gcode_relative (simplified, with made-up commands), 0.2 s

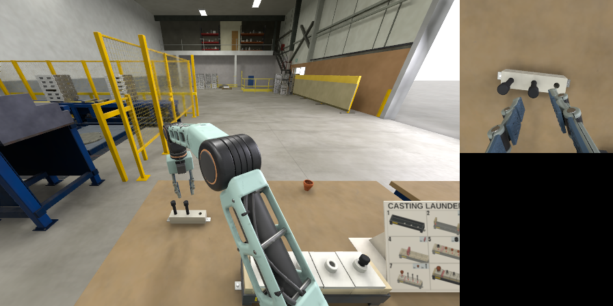R 542 335 184, 0 -1 -100, 37 -93 1, 44. Base. Camera 12 136 654, 89 0 -46, 0 -100 0

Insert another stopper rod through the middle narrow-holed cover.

G91 G1 X-1.5 Y5.7 Z-12.6
